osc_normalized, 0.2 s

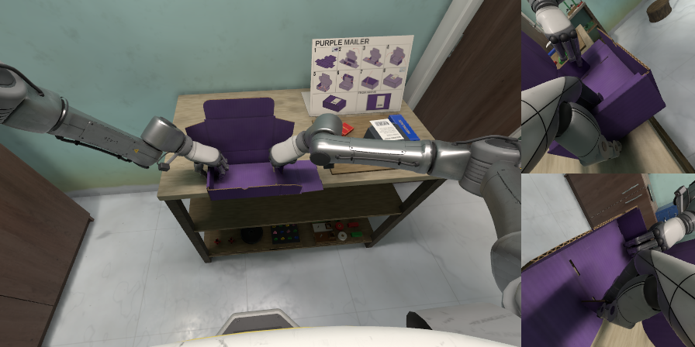R 630 -120 863, 44 0 -90, -15 99 -7, 0, tips 17 42 135, 19 55 135, 7 49 68, -11 46 60. L 617 114 842, 7 0 -100, 1 100 0, 25, tips 15 -30 134, 25 -71 136, 7 -71 135, -11 -72 131. Base. Head -5 52. Camera 129 -7 1477, 61 -6 -79, -9 -100 0

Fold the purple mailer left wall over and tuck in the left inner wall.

[0.001, -0.003, -0.009, 0.000, -0.013, -0.006, 1.00, 0.000, 0.000, 0.000, 0.000, 0.000, 0.000, 0.000, 0.000, 0.000, 0.000, 0.000, 0.000, 0.000, 0.000, 0.000, 0.000, 0.000, 0.000, 0.51, 0.000, 0.000, 0.000, 0.000, 0.000, 0.000, 0.000, 0.000, 0.000, 0.000, 0.000, 0.000, 0.000, 0.000, 0.000, 0.000, 0.000]
